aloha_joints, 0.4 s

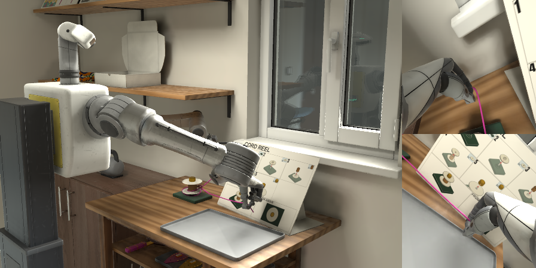R joints 34 69 -63 118 27 -54 68, 595 -318 71, -1 0 -100, 100 9 -1, 0, tips 19 45 123, 20 55 123, 7 48 67, -11 47 60. L joints 65 25 -52 61 -143 66 -124, 789 35 116, 1 -10 -100, -99 -13 1, 0, tips 19 -45 123, 20 -56 124, 7 -49 68, -11 -47 60. Torso joints 803. Base. Camera -669 -1404 673, 67 72 -19, 73 -68 -1
[1.139, 0.431, -0.903, 1.067, -2.488, 1.159, -2.163, 0.00, 0.019, -0.045, 0.123, 0.020, -0.056, 0.124, 0.007, -0.049, 0.068, -0.011, -0.047, 0.060, 0.602, 1.204, -1.094, 2.055, 0.469, -0.939, 1.191, 0.00, 0.019, 0.045, 0.123, 0.020, 0.055, 0.123, 0.007, 0.048, 0.067, -0.011, 0.047, 0.060, 0.803, 0.000, 0.000, 0.000]

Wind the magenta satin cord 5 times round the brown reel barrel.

[1.139, 0.430, -0.903, 1.066, -2.488, 1.159, -2.163, 0.00, 0.021, -0.059, 0.116, 0.023, -0.042, 0.116, 0.007, -0.049, 0.068, -0.011, -0.046, 0.060, 0.590, 1.222, -1.088, 2.052, 0.475, -0.917, 1.183, 0.00, 0.020, 0.059, 0.116, 0.022, 0.042, 0.116, 0.007, 0.048, 0.067, -0.011, 0.047, 0.060, 0.803, 0.000, 0.000, 0.000]
